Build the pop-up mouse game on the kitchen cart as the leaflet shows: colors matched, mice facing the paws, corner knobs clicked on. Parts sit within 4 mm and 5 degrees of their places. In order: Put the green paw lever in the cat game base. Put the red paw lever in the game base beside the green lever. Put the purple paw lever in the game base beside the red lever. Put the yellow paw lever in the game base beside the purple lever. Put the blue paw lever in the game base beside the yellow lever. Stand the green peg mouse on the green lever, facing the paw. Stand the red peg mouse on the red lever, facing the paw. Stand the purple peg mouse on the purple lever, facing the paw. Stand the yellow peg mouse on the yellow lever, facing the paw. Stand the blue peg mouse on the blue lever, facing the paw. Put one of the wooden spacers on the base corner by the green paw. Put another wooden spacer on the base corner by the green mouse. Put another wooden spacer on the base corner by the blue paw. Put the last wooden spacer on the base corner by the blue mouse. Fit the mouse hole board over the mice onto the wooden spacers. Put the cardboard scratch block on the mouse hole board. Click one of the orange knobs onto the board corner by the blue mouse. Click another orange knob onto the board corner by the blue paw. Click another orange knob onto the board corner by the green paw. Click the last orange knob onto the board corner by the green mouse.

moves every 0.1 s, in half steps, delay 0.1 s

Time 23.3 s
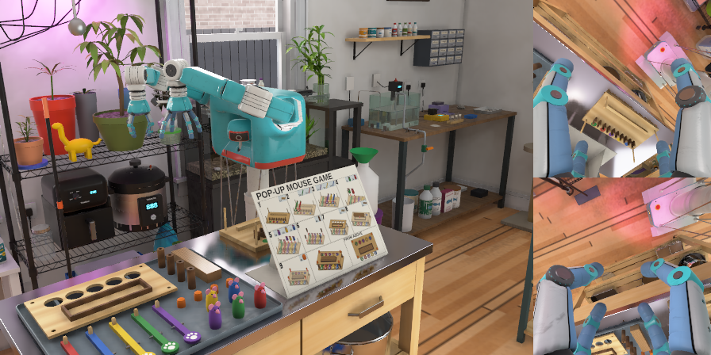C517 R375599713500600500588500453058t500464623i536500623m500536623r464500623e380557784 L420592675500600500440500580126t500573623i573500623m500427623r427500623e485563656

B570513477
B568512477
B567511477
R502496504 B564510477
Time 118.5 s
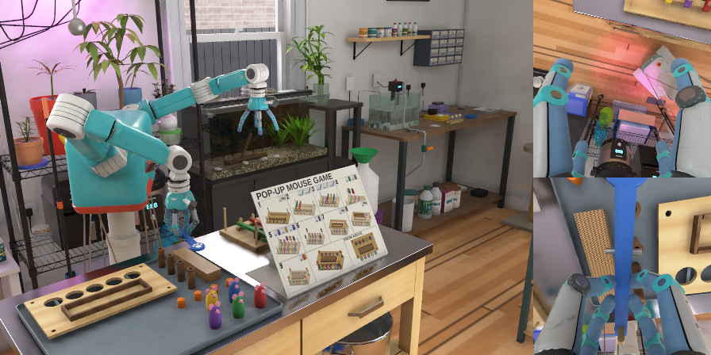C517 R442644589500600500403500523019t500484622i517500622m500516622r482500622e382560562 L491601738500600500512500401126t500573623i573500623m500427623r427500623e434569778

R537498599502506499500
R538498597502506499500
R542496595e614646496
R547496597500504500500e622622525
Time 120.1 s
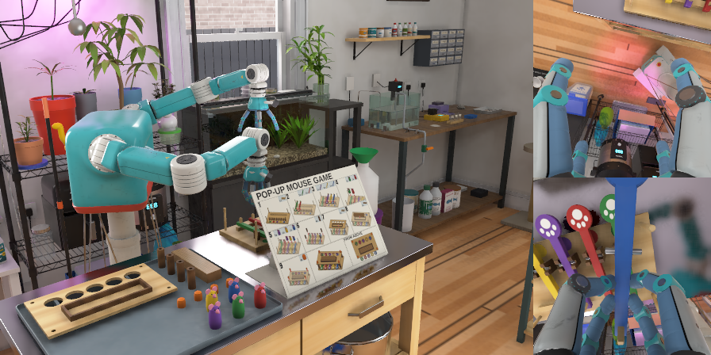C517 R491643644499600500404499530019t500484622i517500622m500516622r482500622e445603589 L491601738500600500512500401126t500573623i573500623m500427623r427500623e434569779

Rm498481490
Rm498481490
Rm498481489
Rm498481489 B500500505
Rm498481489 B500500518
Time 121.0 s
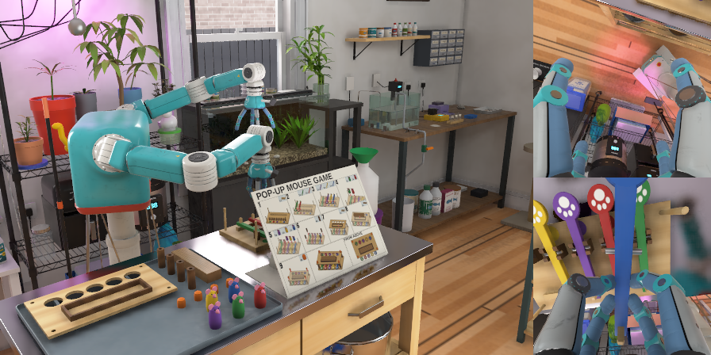C517 R496643655500600500402500521019t500484622i517500622m500516622r482500622e455603597 L486601749500600500522500402126t500573623i573500623m500427623r427500623e427569784

R500498500m498481489 L500498500 B500507548
Rm498481490 B500509533
Rm498481490 B500511515
R499498494m498481490 L499498496
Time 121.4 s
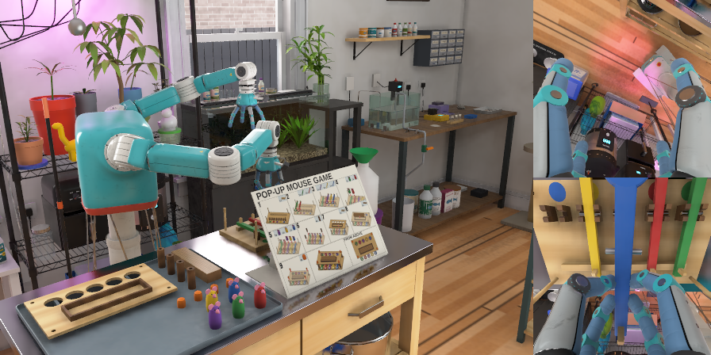C517 R502643675500600500400500505019t500484622i517500622m500516622r482500622e471603611 L478601767500600500536500407126t500573623i573500623m500427623r427500623e413569792

R497496494m498481490
Rm498481490
Rm498481490
Rm498481490
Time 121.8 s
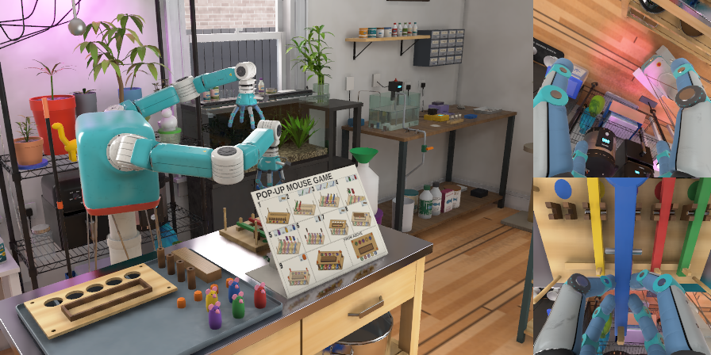C517 R502643675500600500400500504019t500484622i517500622m500516622r482500622e471603611 L479601766500600500536500407126t500573623i573500623m500427623r427500623e414569792

Ri484500492m498481490r514500494
Rm498481490
Rm498481490
Rm498481489
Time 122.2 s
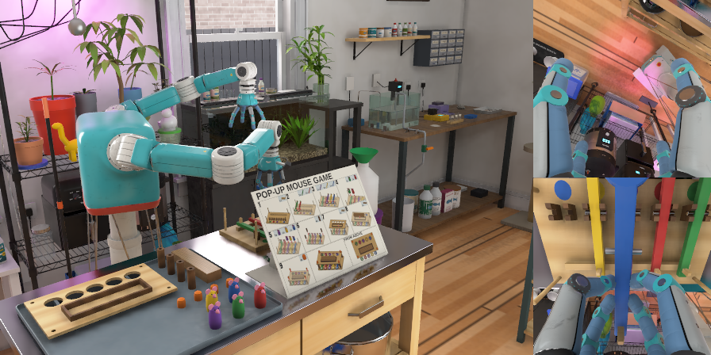C517 R502643674500600500400500505019t500484622i517500622m500516622r482500622e471603610 L479601766500600500536500407126t500573623i573500623m500427623r427500623e414569792

R502498502m497481489 B500500500
R517498507m497481489
R539500515t499514493m497481489
R552498521m497481489
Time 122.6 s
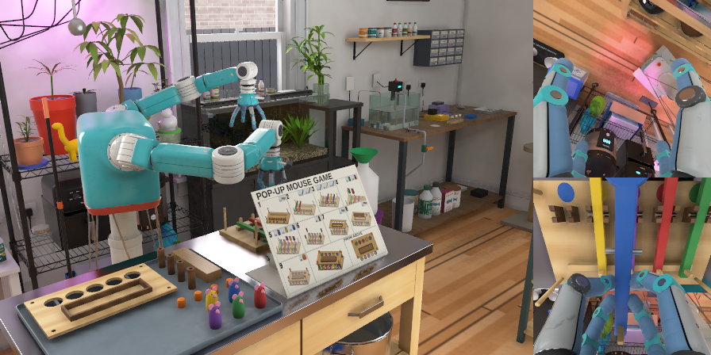C517 R506644675499600500400499505019t500484622i517500622m500516622r482500622e472603614 L481602766500600500536500407126t500573623i573500623m500427623r427500623e415569792

R566500529500500498500m497481489
R575514534m497481489 L498498500
R575528532m497481489
R552546521m497481489
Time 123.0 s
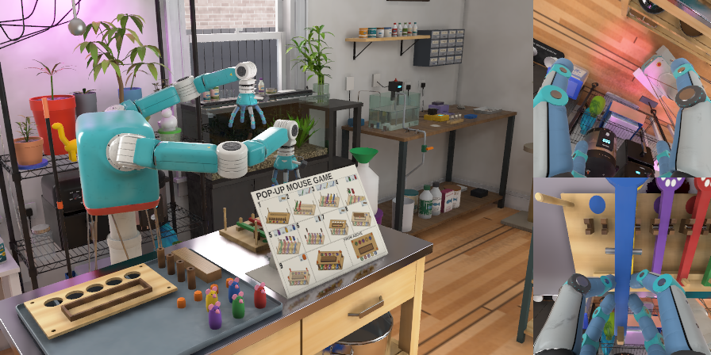C517 R521646682499600500400499505019t500484622i518500622m500516622r482500622e474602629 L479602766500600500536500407126t500573623i573500623m500427623r427500623e415569792

R528560511m497481489
R513560504m497481489
R504546501m497481489 L498496500
R498524500m497481489
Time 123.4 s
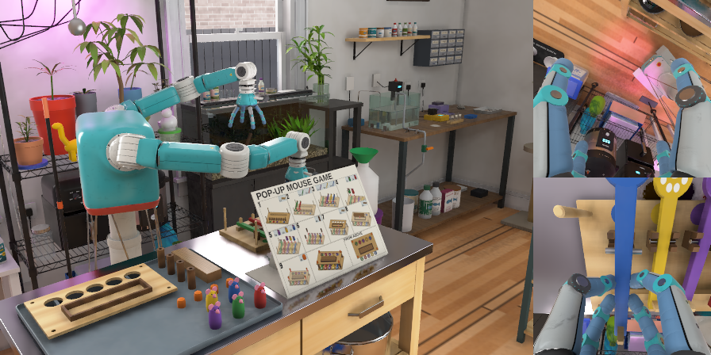C517 R527658684499600500400499505019t500484622i518500622m500516622r482500622e474608635 L479601766500600500536500407126t500573623i573500623m500427623r427500623e414569792

R498506498t499514492m497481489
Rm497481489
R497496496t499514492m497481489 L499498496
Rt499514492m497481489
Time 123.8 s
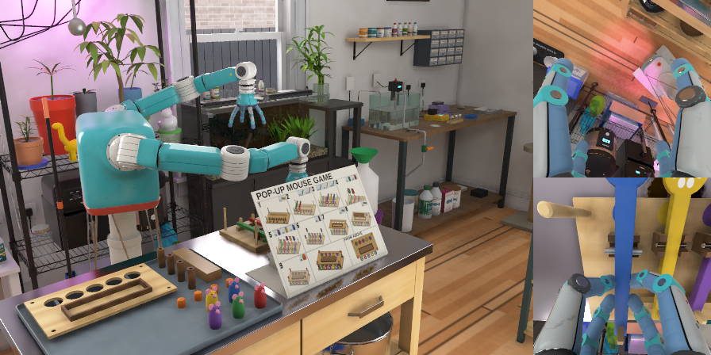C517 R527661684500600500400500505019t500484622i518500622m500516622r482500622e474608635 L479601766500600500536500407126t500573623i573500623m500427623r427500623e414569792

Rt499514492m497481489r515500493
Rt499514492m497481489
R496500499500498500500t499514492m497481489 L496496499
R496504499500496500500t499514492m497481489
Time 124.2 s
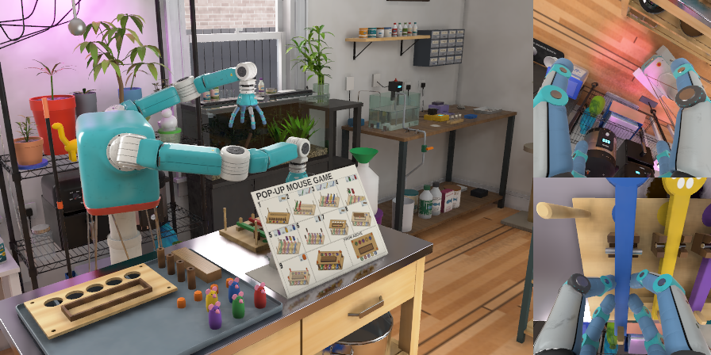C517 R527661684500600500400500505019t500484622i518500622m500516622r482500622e474608635 L479602766500600500536500407126t500573623i573500623m500427623r427500623e414569792

R498508498500496500500t499514492m497481489
R498510498t499514492m497481489
R498510500t499514492m497481489
R498508500t499514492m497481489
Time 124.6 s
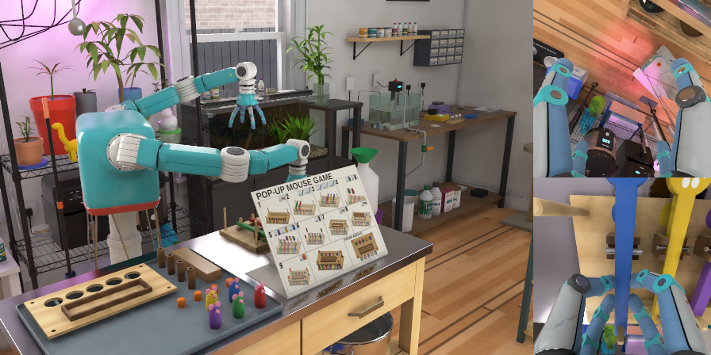C517 R527663684500600500400500503019t500484622i518500622m500516622r482500622e474610635 L479601766500600500536500407126t500573623i573500623m500427623r427500623e414569792

R498512498t499514492m497481489
R498516498t499514492m497481489
R498512500t499514492m497481489
R498506500t499514492m497481489
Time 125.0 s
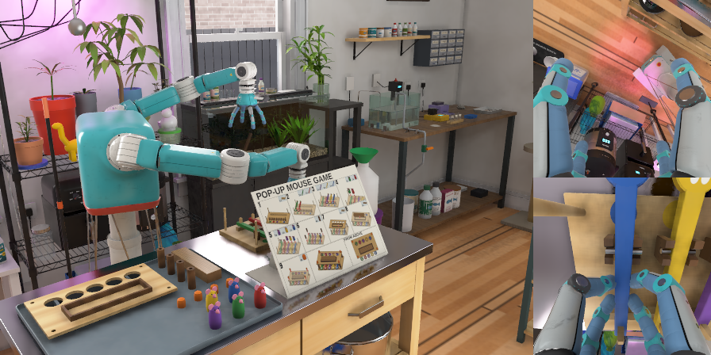C517 R527667684500600500400500503019t500484622i518500622m500516622r482500622e473611635 L479601766500600500536500407126t500573623i573500623m500427623r427500623e414569792

Rt499514492m497481489
Rt499514492m497481489
Rt499514492m497481489
Rt499514492m497481489
